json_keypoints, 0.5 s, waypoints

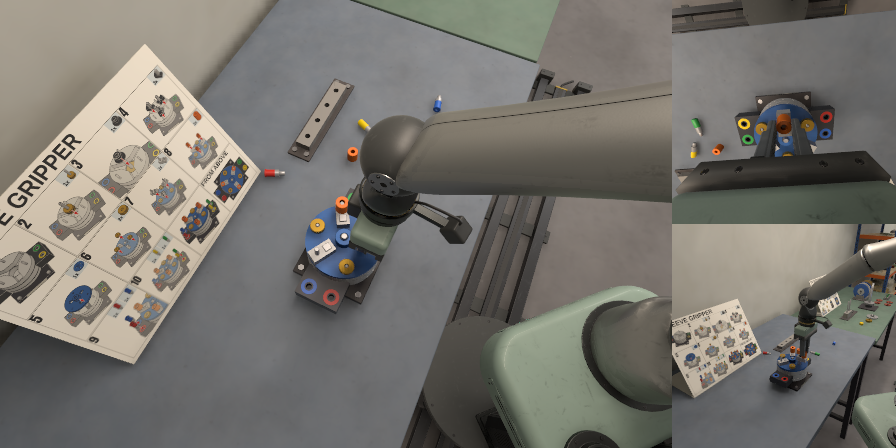R 326 335 152, 0 0 -100, -70 72 0, 21. Base. Camera 155 464 686, 37 -14 -92, -34 -94 1
{"arm": {"points": [326.4, 334.8, 271.8, 340.2, 320.2, 151.8, 311.7, 349.4, 151.9]}, "base": [0.0, 0.0, 0.000]}

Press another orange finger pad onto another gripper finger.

{"arm": {"points": [327.6, 336.1, 257.1, 333.9, 328.7, 137.1, 319.9, 343.1, 137.1]}, "base": [0.1, -0.1, 0.000]}
